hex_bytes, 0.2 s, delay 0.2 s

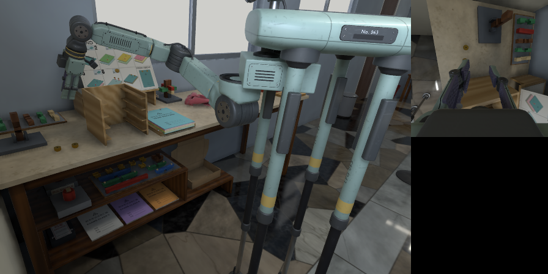R -512 279 944, -39 92 9, -60 -33 73, 41. Base. Camera 521, 3 42 91, 100 -6 0

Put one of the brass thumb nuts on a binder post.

7CD7AF9499627037FAA88800800800
